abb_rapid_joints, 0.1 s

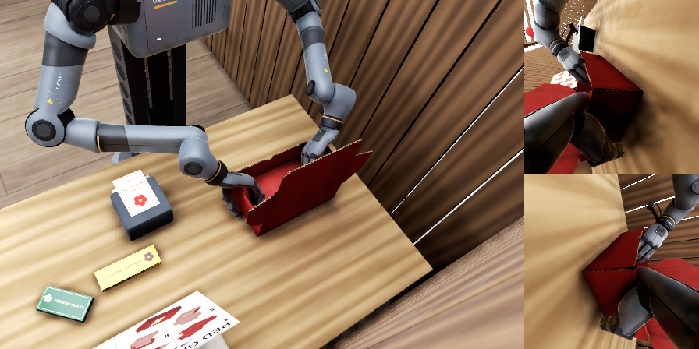R joints 12 38 -48 116 22 -45 -40, 514 -44 25, 61 -6 -79, 5 100 -4, 31, tips 16 23 123, 26 72 124, 6 70 124, -14 68 120. L joints 0 48 -21 116 63 -46 -82, 534 209 31, 64 1 -77, 5 100 5, 37, tips 17 -21 123, 26 -74 125, 6 -75 124, -15 -72 121. Torso joints 657. Base. Camera 891 -428 1055, -36 40 -84, 56 81 14
T_ROB_R: MoveAbsJ [11.9,37.6,-48.2,115.9,22.5,-44.8,-39.9], vmax, fine, tool0;
T_ROB_R: g_MoveTo 31.1;
T_ROB_R: Set_thumb [16.3,23.2,123.4];
T_ROB_R: Set_index [25.8,71.7,124.0];
T_ROB_R: Set_middle [5.6,70.0,124.1];
T_ROB_R: Set_ring [-14.4,67.6,120.5];
T_ROB_L: MoveAbsJ [0.2,48.1,-21.3,116.2,62.8,-46.2,-81.6], vmax, fine, tool0;
T_ROB_L: g_MoveTo 36.8;
T_ROB_L: Set_thumb [17.0,-21.3,123.0];
T_ROB_L: Set_index [26.0,-74.1,124.6];
T_ROB_L: Set_middle [5.6,-75.1,124.2];
T_ROB_L: Set_ring [-14.8,-71.9,121.1];
Set_torso [656.9];
Set_base [0.0,0.0,0.0];

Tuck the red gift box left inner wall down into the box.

T_ROB_R: MoveAbsJ [13.3,39.4,-47.0,117.8,28.0,-45.5,-39.7], vmax, fine, tool0;
T_ROB_R: g_MoveTo 67.9;
T_ROB_R: Set_thumb [16.8,5.2,123.4];
T_ROB_R: Set_index [28.3,99.3,122.1];
T_ROB_R: Set_middle [5.6,88.2,124.1];
T_ROB_R: Set_ring [-15.9,85.1,121.5];
T_ROB_L: MoveAbsJ [1.9,49.0,-19.1,116.5,68.6,-50.8,-80.1], vmax, fine, tool0;
T_ROB_L: g_MoveTo 68.5;
T_ROB_L: Set_thumb [17.0,-2.2,123.0];
T_ROB_L: Set_index [28.0,-91.1,124.6];
T_ROB_L: Set_middle [5.6,-92.0,124.2];
T_ROB_L: Set_ring [-16.3,-88.5,121.6];
Set_base [-0.1,0.0,0.0];
